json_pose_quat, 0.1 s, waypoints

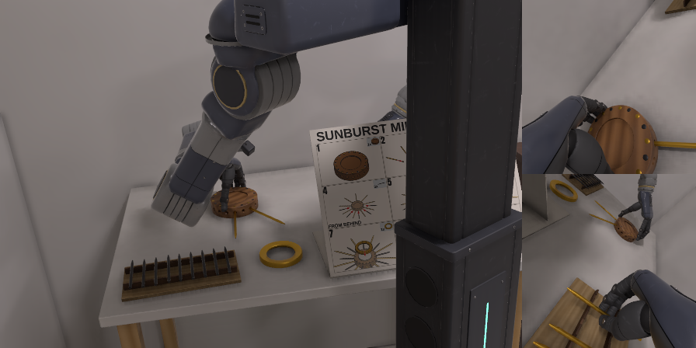R 414 -348 858, 0 1 -100, 44 90 1, 1, tips 15 39 125, 23 56 126, 6 55 126, -10 42 57, -22 41 51. L 576 11 831, 0 0 -100, -64 77 0, 96, tips 15 18 120, 21 -111 122, 4 -110 124, -12 -104 122, -28 -102 104. Base. Camera -626 634 1479, 79 -47 -40, -54 -84 -9
{"right": {"position": [0.414, -0.348, 0.858], "rotation": [0.000, 0.224, 0.975, 0.003], "gripper": 0.001, "thumb": [0.015, 0.039, 0.125], "index": [0.023, 0.056, 0.126], "middle": [0.006, 0.055, 0.126], "ring": [-0.010, 0.042, 0.057], "little": [-0.022, 0.041, 0.051]}, "left": {"position": [0.576, 0.011, 0.831], "rotation": [0.001, -0.342, 0.940, 0.002], "gripper": 0.096, "thumb": [0.015, 0.018, 0.120], "index": [0.021, -0.111, 0.122], "middle": [0.004, -0.110, 0.124], "ring": [-0.012, -0.104, 0.122], "little": [-0.028, -0.102, 0.104]}, "base": [0.000, 0.000, 0.000]}

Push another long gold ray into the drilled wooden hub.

{"right": {"position": [0.418, -0.291, 0.866], "rotation": [-0.001, 0.153, 0.988, 0.004], "gripper": 0.000, "thumb": [0.016, 0.054, 0.119], "index": [0.022, 0.049, 0.123], "middle": [0.006, 0.049, 0.122], "ring": [-0.010, 0.043, 0.056], "little": [-0.021, 0.041, 0.052]}, "left": {"position": [0.575, 0.012, 0.829], "rotation": [0.000, -0.250, 0.968, 0.001], "thumb": [0.011, 0.009, 0.122], "index": [0.021, -0.097, 0.126], "middle": [0.005, -0.102, 0.125], "ring": [-0.012, -0.102, 0.123]}, "base": [0.001, 0.000, 0.000]}
